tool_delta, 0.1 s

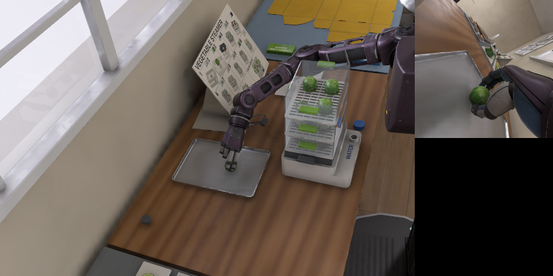R -57 1028 989, -35 90 -25, -13 -31 -94, 33, tips 13 17 104, 20 63 105, 5 63 105, -9 34 50, -18 33 45. Base. Camera 1057, -9 67 73, 99 13 0

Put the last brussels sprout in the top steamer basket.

R494509473500500499485t501513497i499495499m500494498r501500499l500501499 B500500500
